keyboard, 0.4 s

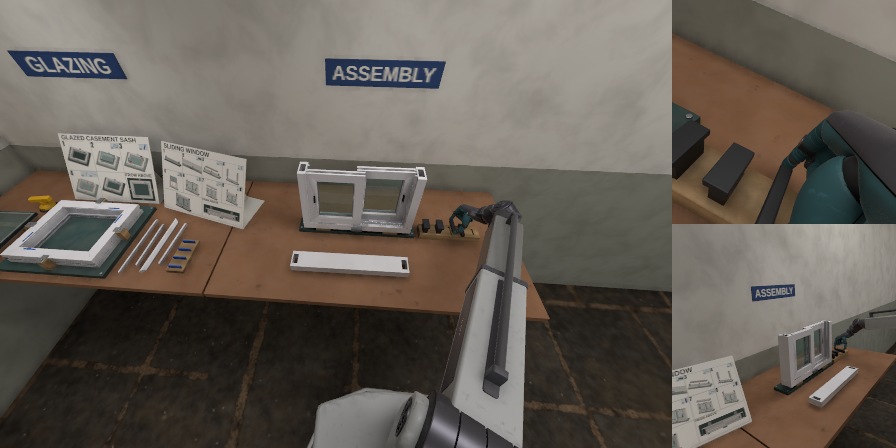R 479 800 719, -33 94 3, 5 -1 100, 33, tips 16 9 122, 15 82 123, 7 31 73, -8 28 66, -17 31 58. Base. Head 5 48. Camera 873, 0 74 67, 100 0 0

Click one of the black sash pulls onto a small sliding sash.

> a9 r19 s21 q9 l12 x15 middle 0 1 -1 ring -1 1 0
